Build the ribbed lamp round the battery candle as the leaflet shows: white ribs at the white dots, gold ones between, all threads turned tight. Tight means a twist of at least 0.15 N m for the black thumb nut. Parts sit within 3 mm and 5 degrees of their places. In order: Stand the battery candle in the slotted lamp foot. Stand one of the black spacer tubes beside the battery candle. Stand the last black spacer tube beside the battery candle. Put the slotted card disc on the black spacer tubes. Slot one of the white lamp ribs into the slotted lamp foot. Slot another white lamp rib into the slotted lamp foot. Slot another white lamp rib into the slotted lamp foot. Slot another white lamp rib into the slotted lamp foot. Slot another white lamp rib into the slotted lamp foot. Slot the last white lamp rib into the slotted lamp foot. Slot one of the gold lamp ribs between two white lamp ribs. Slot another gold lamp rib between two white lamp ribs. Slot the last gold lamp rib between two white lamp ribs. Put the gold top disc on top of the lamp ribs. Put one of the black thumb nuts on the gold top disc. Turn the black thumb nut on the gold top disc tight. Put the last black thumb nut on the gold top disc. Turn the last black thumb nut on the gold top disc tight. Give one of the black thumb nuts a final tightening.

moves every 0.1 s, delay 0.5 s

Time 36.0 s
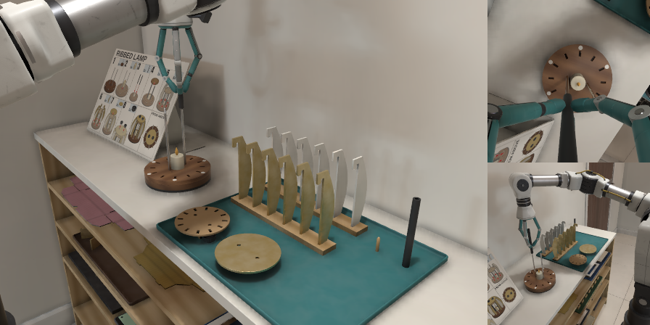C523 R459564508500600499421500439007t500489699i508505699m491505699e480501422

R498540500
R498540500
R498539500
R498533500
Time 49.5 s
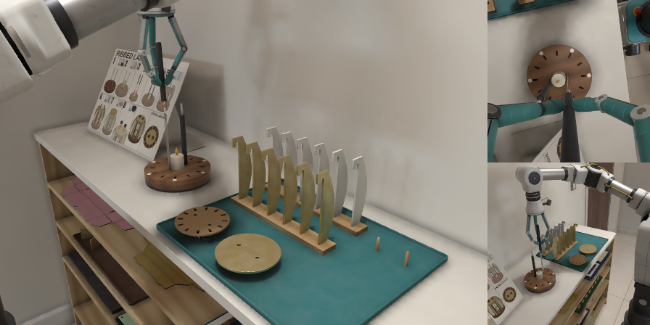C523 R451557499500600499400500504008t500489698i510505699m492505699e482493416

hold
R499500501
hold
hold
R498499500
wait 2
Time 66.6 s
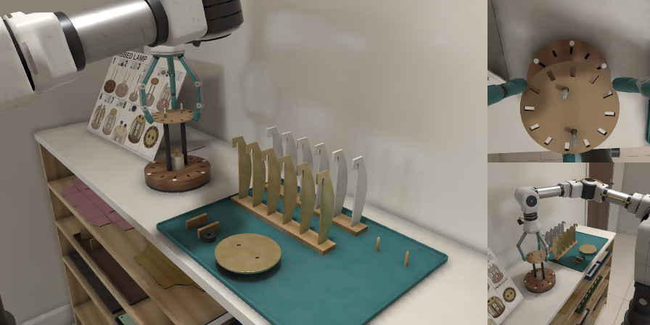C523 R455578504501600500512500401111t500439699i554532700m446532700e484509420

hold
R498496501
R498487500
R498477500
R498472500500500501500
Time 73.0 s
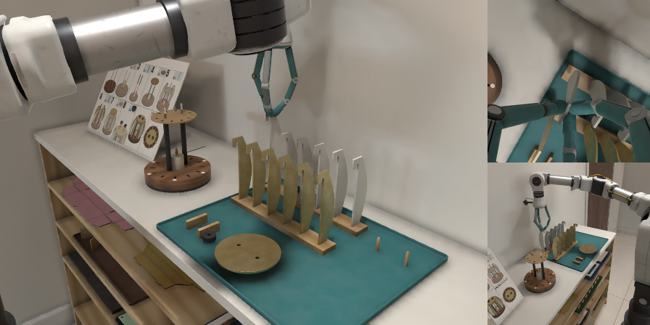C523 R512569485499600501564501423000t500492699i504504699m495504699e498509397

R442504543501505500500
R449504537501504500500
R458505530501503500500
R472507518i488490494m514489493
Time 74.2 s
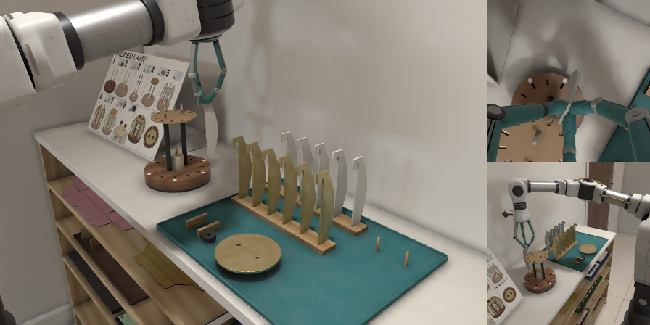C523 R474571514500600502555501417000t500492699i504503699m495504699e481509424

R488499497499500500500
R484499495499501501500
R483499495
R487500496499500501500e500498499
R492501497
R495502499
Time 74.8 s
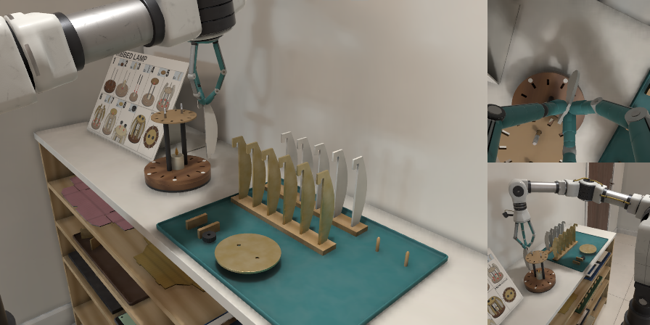C523 R473571513500600502555502417000t500492699i504503699m495504699e482509424

R497504500
R498505500i489489494
R499504500
R499502500
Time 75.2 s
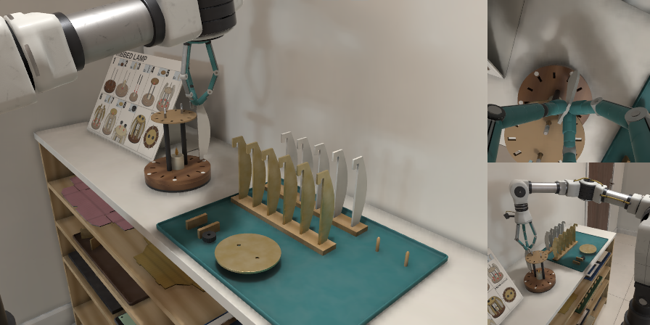C523 R468572512499600501555501416000t500492699i504503699m495504699e482509423

R499501499
R499500499
hold
hold
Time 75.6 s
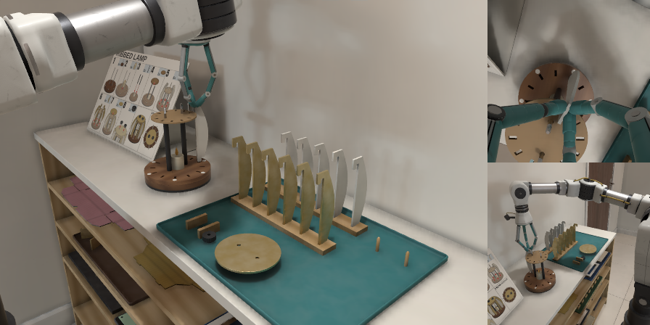C523 R468573512499600500555501416000t500491699i504503699m495504699e482509423

hold
R499501500
R499503500
hold
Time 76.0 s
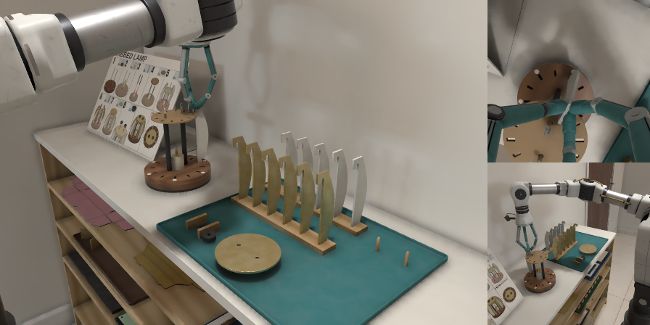C523 R468574511499600500555501416000t500491699i505503699m496503699e482510423

R498501500
hold
hold
R498501500
R498502500
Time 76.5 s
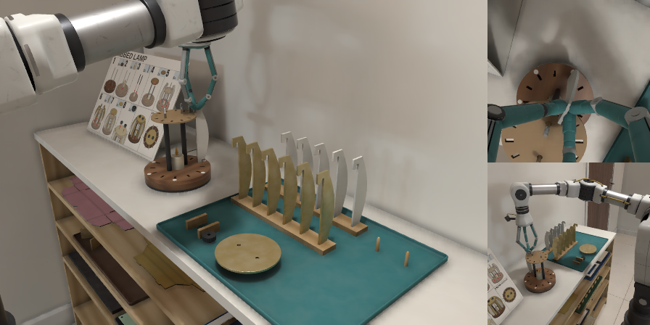C523 R468575511499600500555501416000t500491699i505503699m496503699e482510423

Rt501513495i489490495m513488493
hold
hold
Rt501510497i491492496m510491495
Rt500504499i497497499m504497499
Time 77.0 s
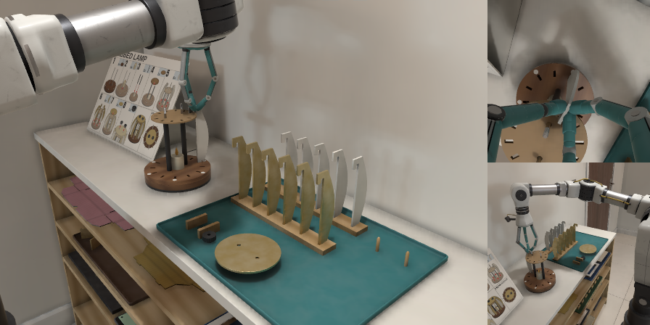C523 R468575511499600500555501416000t500491699i505503699m496503699e482510423

Rt500499500i501500500m500501500
Ri501501500m499501500
Rt500499499i502501499m498501499
Rt500498500i502501500m498501500
Rt500495500i507503500m494502500
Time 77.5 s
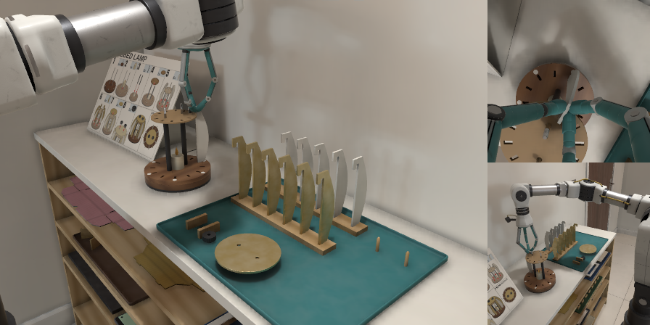C523 R468575511499600500555501416001t500491700i505503700m495503699e482510423

Rt500495500
Rt500498500
Rm498501500
R499498500
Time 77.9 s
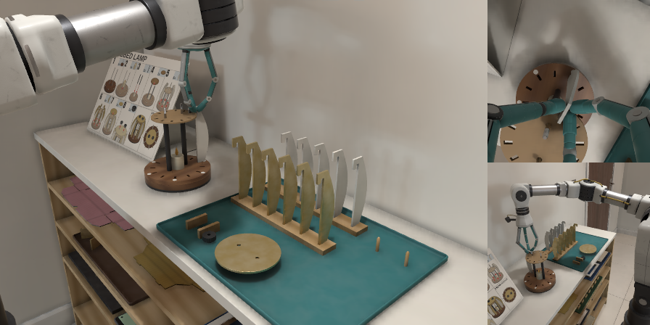C523 R468575511499600500555501416006t500488699i507505699m493505699e482510423

R498490500
R499482499
R503480496
R510483492
R523487483500499499500
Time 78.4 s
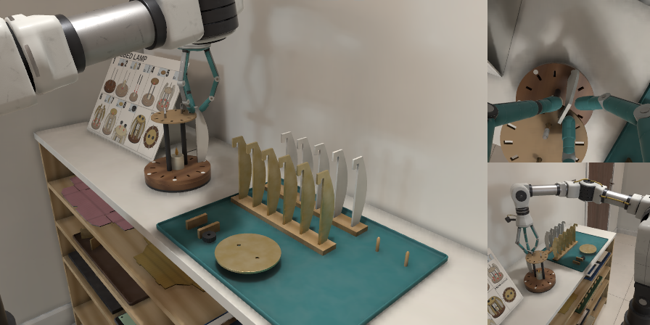C523 R468575511499600500555501416017t500485700i513507700m488507699e482510423

R536489475500498499500
R547491466
R554492461500497500500
R557494459500497500500
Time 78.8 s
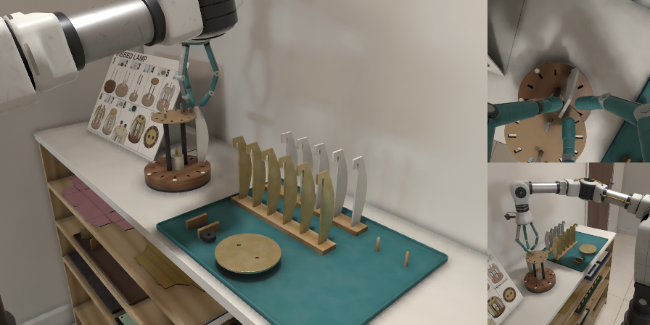C523 R469570511499600500555501416017t500485700i513507700m487507699e483508422

R558494458500496500500
R558494458499496499500
R558494459499496499500
R556497460499497499500
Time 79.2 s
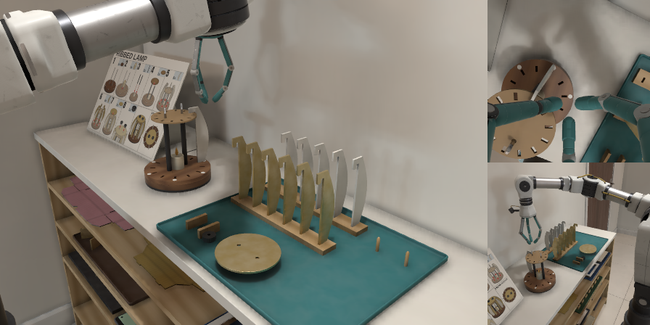C523 R482567502499600501556501417017t500485700i513507700m487507699e490507411

R553502462499497499500
R543510469
R531516477500498499500
R517520487
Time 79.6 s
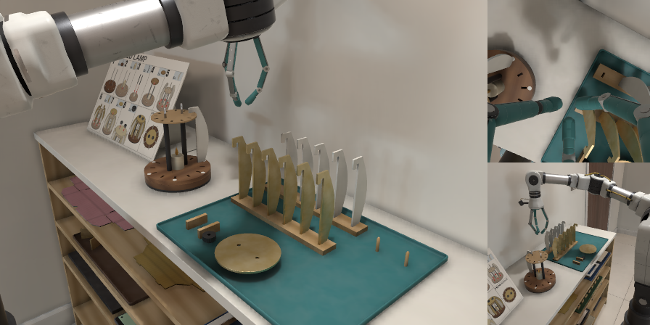C523 R502565488499600501560501420017t500485700i513507700m487507699e497507397

R507519494
R501513499
hold
hold
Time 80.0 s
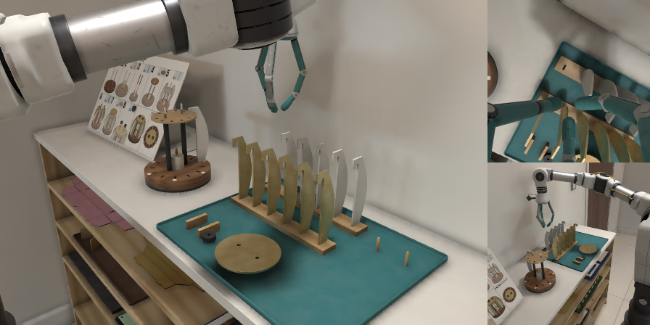C523 R520567475500600500563500422017t500485700i513507700m487507699e501509388

R498499500
R498499500
hold
R498503500t500499500i501501500m498501500
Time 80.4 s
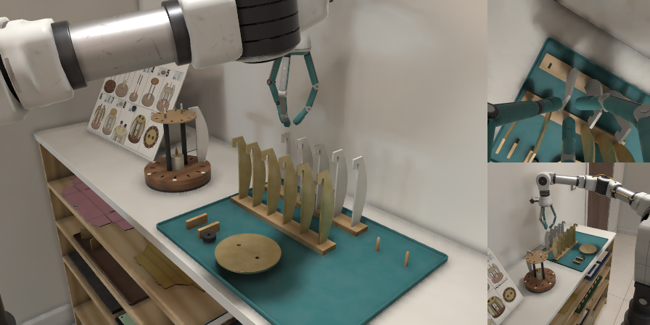C523 R524573473500600501563500423017t500485700i513507700m487507699e502512387

R499510500499499500500
R499515500499498501500
R499516501
R498513500
hold
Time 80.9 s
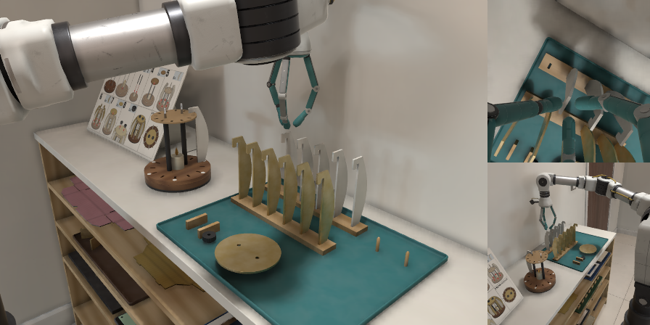C523 R523574473500600501563500423017t500485700i513508700m487508699e502512386

hold
hold
hold
Rt500505500i496497500m503498500
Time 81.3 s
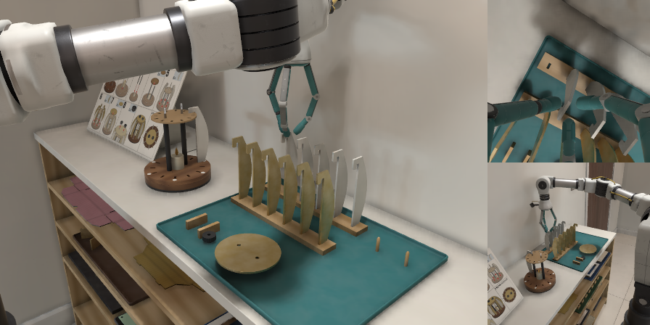C523 R523579473499600500565500424020t500484700i514508700m486508699e502514387

hold
Rt500505500i496497500m503498500
Rt500505500i495497500m503498500
Rt500505500m503498500
Rt500501500i495497500m504498501
Ri500500499m504498500
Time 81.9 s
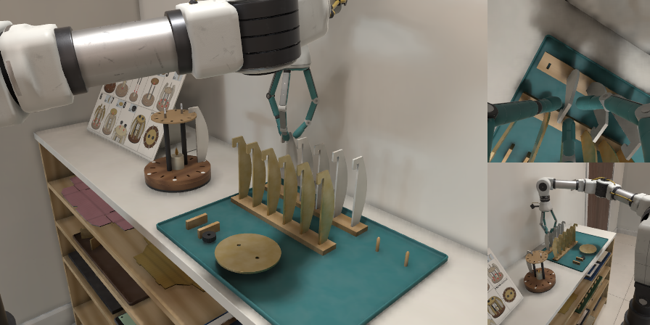C523 R523580473499600500565500424015t500487700i512507700m487508699e502515387

Rm505497500
Rm505496499
Rm505496499
Rt500505498i496497499m504497498
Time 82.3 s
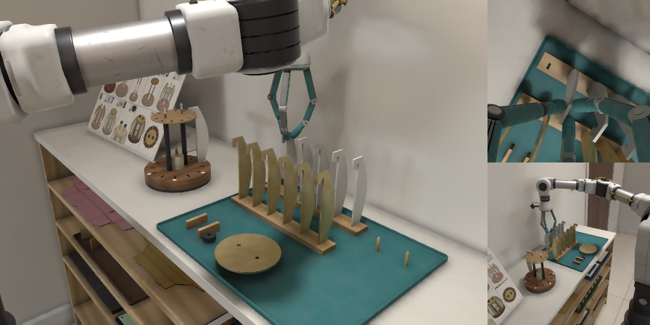C523 R523580473499600500565500424007t500491700i508505700m490506700e502515387

Rt500510496i490494496m508494495
Rt500514495i486491494m513491493
Rt500514495m514490493
R498494500
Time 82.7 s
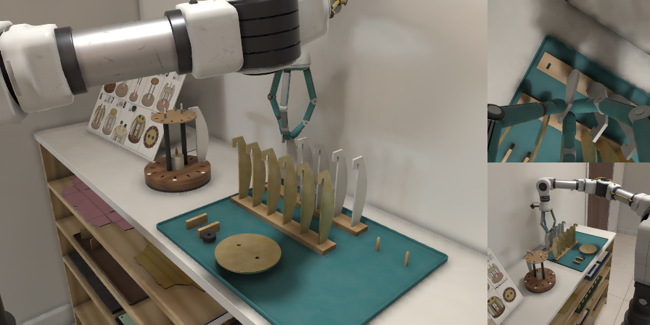C523 R523580473499600500565500424005t500490700i508505699m494504700e502515387

R498486500
R498476500t500512496i489491495
R498470501
R495463503500498499500
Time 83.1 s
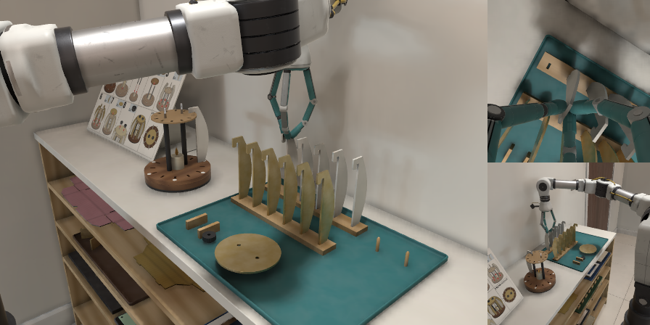C523 R523580473499600500565500424001t500492699i505504698m496504699e502515387

R490453507500495499500m512489494
R481445513500492500500
R471441521500490500500
R461444528500488500500
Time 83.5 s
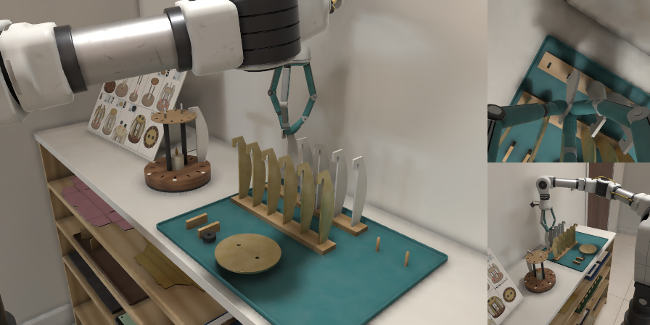C523 R523575473499600500565500424001t500492699i505504698m496504699e502512387

R455449534500487500500
R450455538500486500500
R447460540500485500500
R445464541500484500500
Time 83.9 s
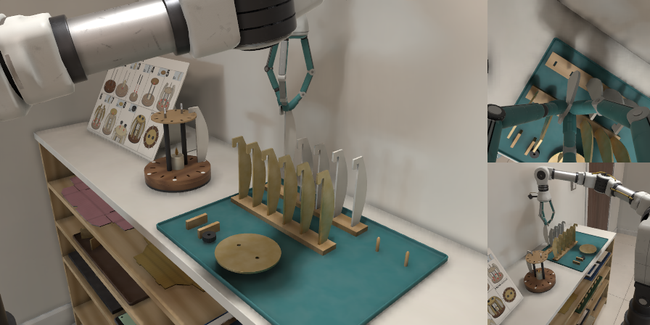C523 R520559476500600500569500428001t500492699i505504698m496504699e499504392

R444467542500484500500
R442470543500483500500i489490494m511488494
R442473544500483500500
R441479544500483499500
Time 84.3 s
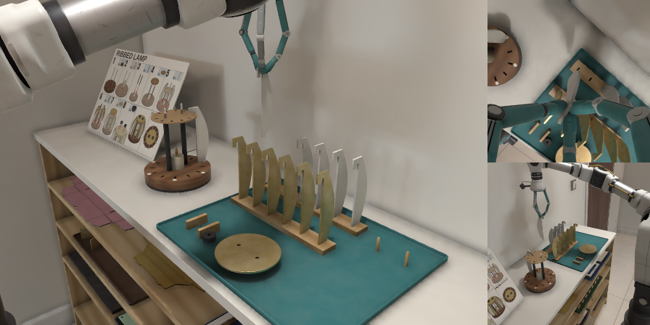C523 R505543487499600500580501440001t500492699i505504698m496504699e490495405

R441487545501484499500
R444499542501485500500
R451513537501486500500t500513495i490490495
R460530531501487500500
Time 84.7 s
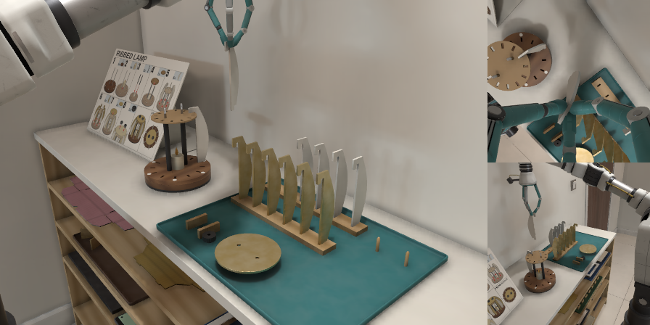C523 R486532502499600500590501456001t500492699i505504698m495503699e476489421

R469546524501487500500
R477559517500486500500
R485568511500486500500
R491570506501487500500
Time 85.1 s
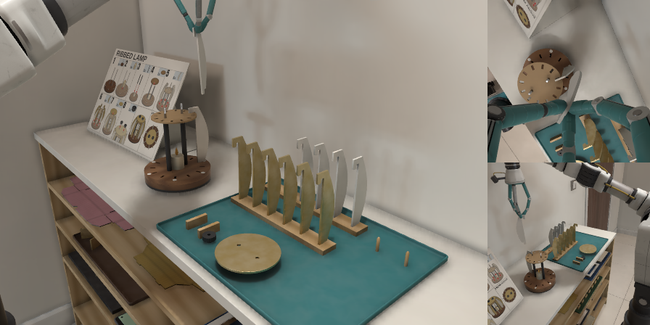C523 R467528517499600500597501474001t500491699i505503698m495503699e459488435

R496567502501489500500
R499557498501491500500
R499543496500493500500
R499527496
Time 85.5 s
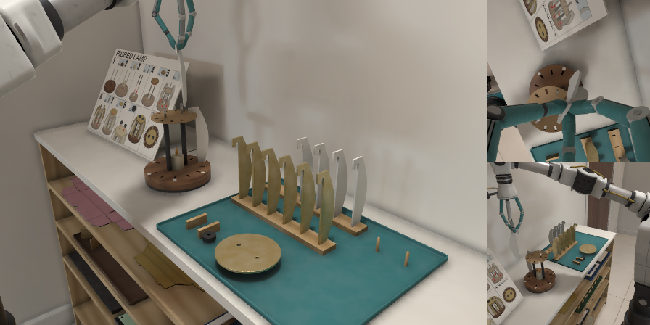C523 R457544525500600500599500490001t500491699i505503698m495503699e460498439

R498514497i491491495m510488494
hold
hold
R499499500
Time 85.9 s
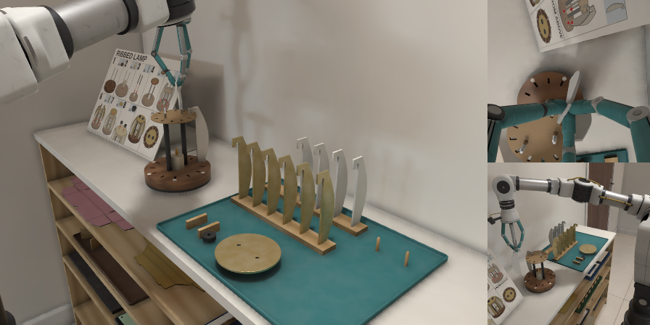C523 R456567526500600500600500503001t500491699i505503698m495503699e466508437

hold
R498499499
R496498492500499500500
R494498485500498500500
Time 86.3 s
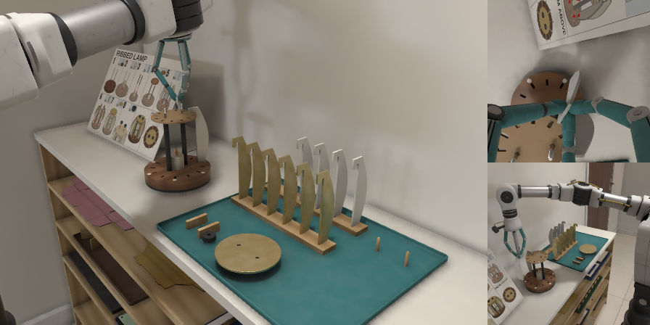C523 R456572525500600500600500505001t500491699i505503698m495503699e468510437

R493498482499498500500i492490496
R493498484499498500500
R494499490
R496501495
R498504498e501501499
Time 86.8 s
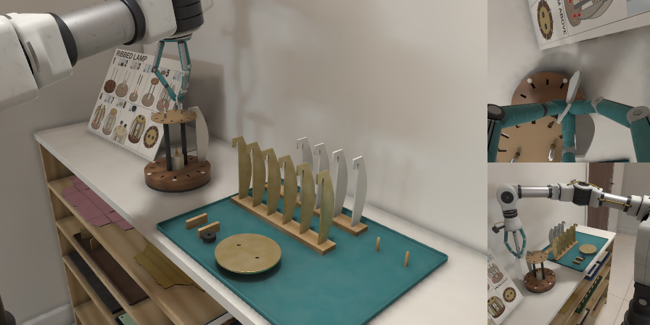C523 R455572524500600500600500506001t500491699i505503698m495503699e470510435

R499506499e500500501
R499505500e500502499
hold
R501501500
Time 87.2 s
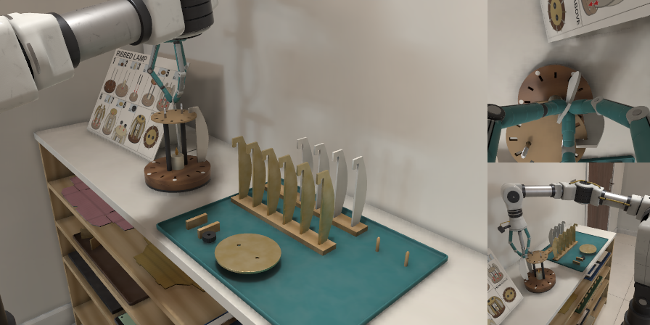C523 R454572519500600500600500508001t500491699i505503698m495503699e473510432

R504500501t499514495i493491496m509488495
R504499500
R502499500
hold
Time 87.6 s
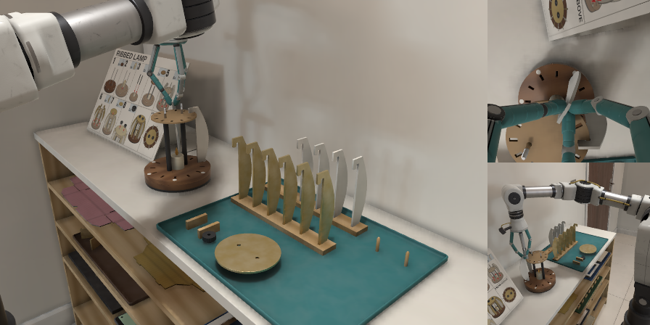C523 R454573519500600499600500508001t500491699i505503698m495503699e473510432

hold
hold
R498502500
R498503500
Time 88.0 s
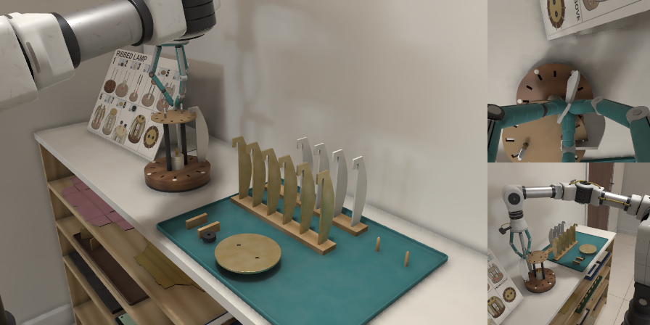C523 R455574519499600499600501508001t500491699i505503698m495502699e474510432

R499503500
R499501500
hold
hold
R499500500
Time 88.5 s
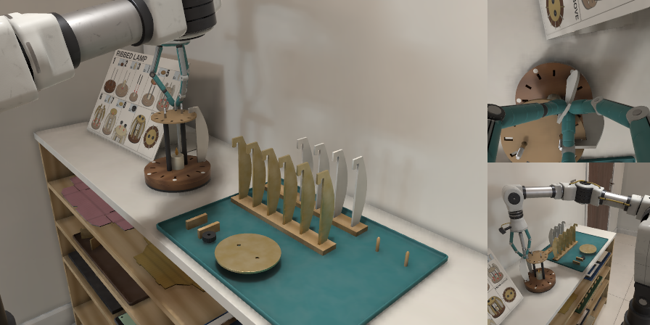C523 R455574519499600499600501508001t500491699i505503698m495502699e474510432

R499501500
hold
R498501500
Ri494490496
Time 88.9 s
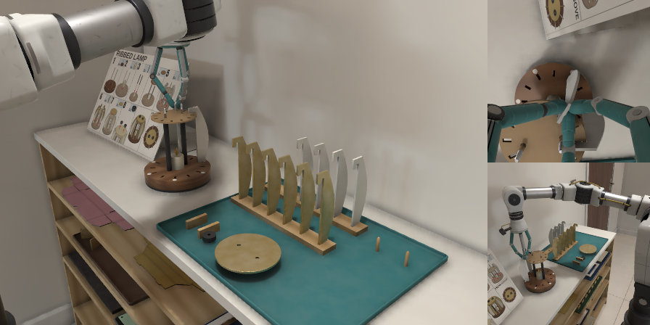C523 R455575519499600499600501508001t500491699i505503698m495502699e474511432

hold
hold
Rt499511496i495492497m507491496
Rt500504499i498497499m502497499
Rt500499500i501500500m499500500
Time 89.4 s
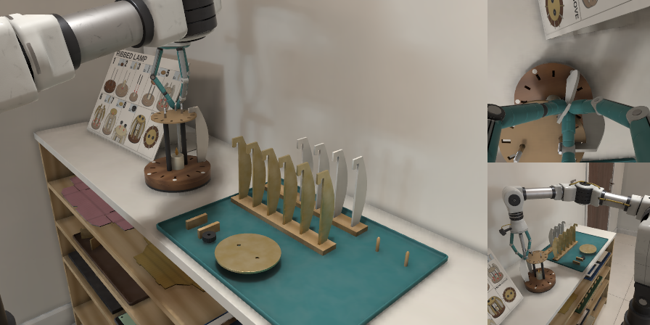C523 R455576519499600499600501508001t500491699i505503698m495502699e474511432

Rt500499500i501501500m499501500
Rt500499500i502501500m498501500
Rt500498500i502501500m498501500
Rt500496500i505502500m494503500
Rt500496499i505502500m494503500
Rt500498499
Ri502501501
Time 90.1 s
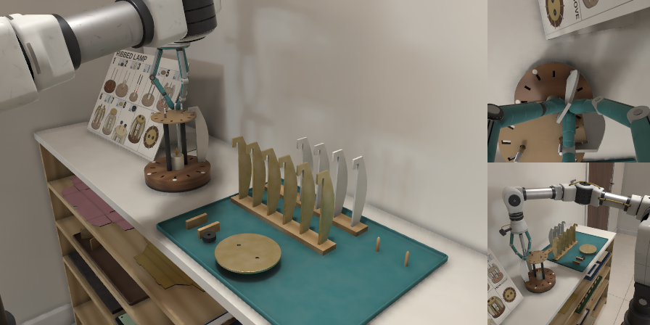C523 R455576519499600499600501508004t500489700i507504699m494504699e474511432

R499497500t500501500
R499490500
R499482499i500501500
R503480496500501500500
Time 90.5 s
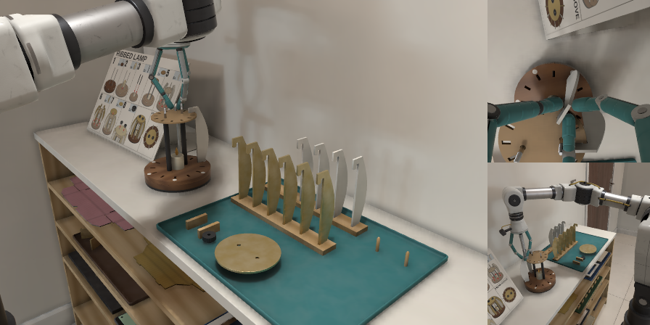C523 R455576519500600499600501508015t500485699i511506699m488507699e474511432

R510483491500503500500
R523488482500507500500
R535490474500511500500
R546492465500515500500
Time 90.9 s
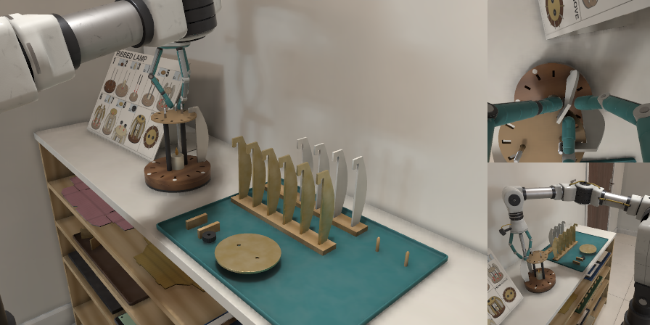C523 R455574519500600499600500508016t500485699i513507700m487507699e473510432

R553494460500518500500
R557495456500521500500
R559495456500522500500
R559495456499523500500
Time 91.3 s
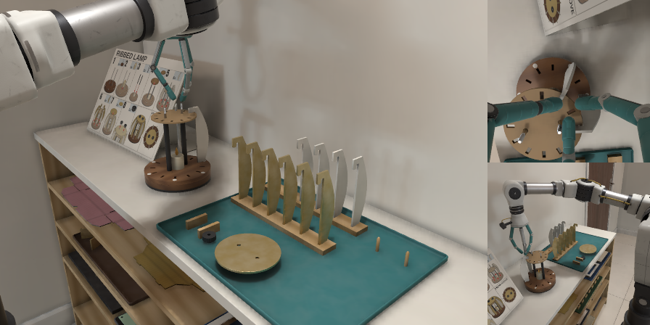C523 R460569515500600500600500503016t500485699i513508699m487507699e478507427

R558495456499524500500
R558495456499524500500
R558495456500524499500
R558495456500523499500
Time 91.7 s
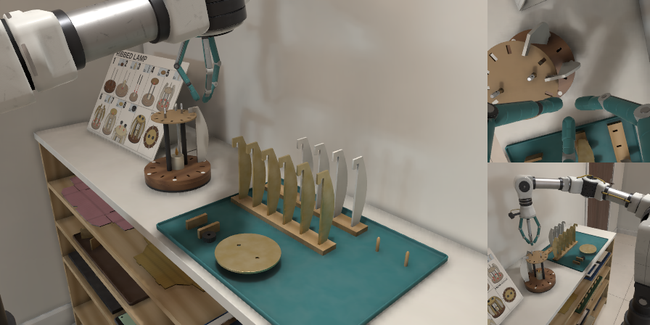C523 R479567502499600500598501481016t500485699i513508699m487507699e490507411

R558496457500523499500
R556499458499521500500
R552503460499519500500
R542510468499515500500
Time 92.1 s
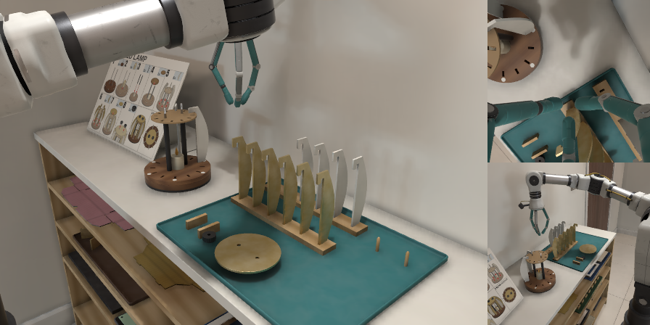C523 R500565487499600500589501455016t500485699i513508699m487507699e498507397

R531516476500511499500
R518520487500507499500
R508520494500504499500
R501514498
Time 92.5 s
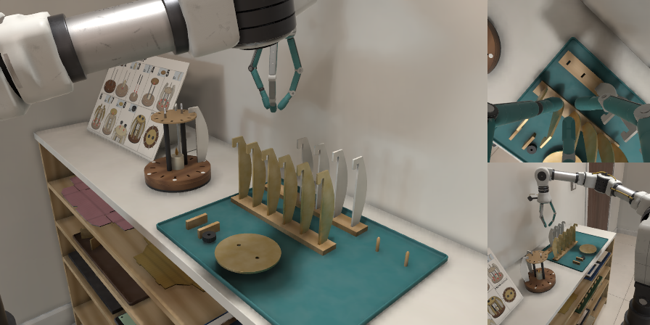C523 R520565472499600500574501433016t500485699i513508699m487507699e502508385

hold
hold
hold
R498506500t500498500i501501500m498501500
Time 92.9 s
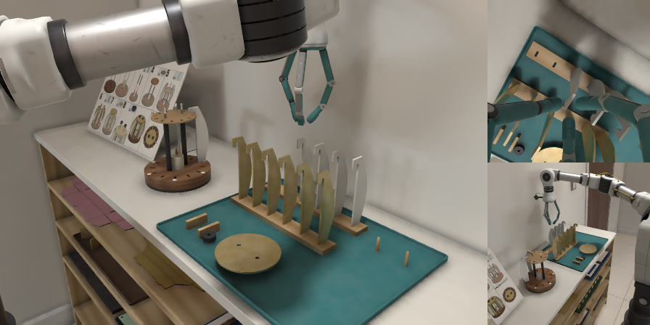C523 R531571464499600500565501424016t500485699i513508699m487507699e503511380

R498513500e501503499
R498517500e501505498
R498514500e501505498
R498509500e501505500
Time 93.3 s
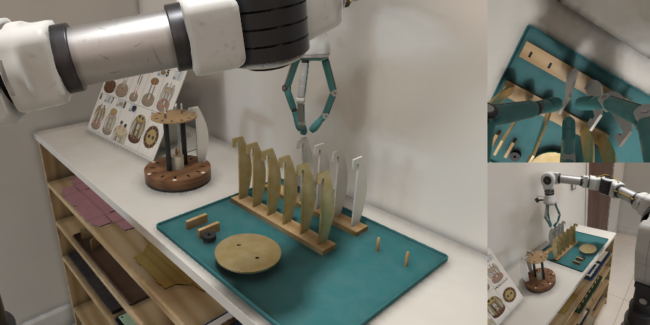C523 R531574464500600500564500423016t500485699i513508699m487507699e504512379

Re501506501
hold
hold
hold
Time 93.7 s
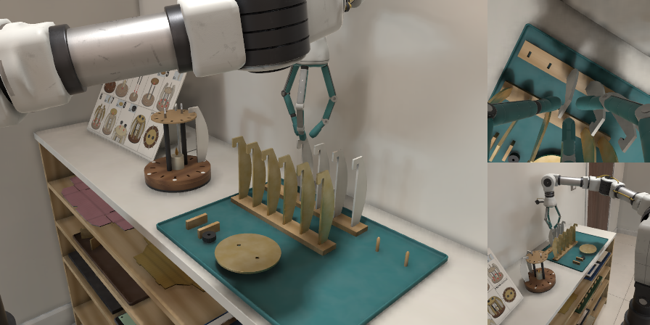C523 R531578464500600500564500423020t500483699i514508700m486508699e504513379

hold
Rt500504500i496497500m504498500
hold
Rt500504500i496497500m504498500
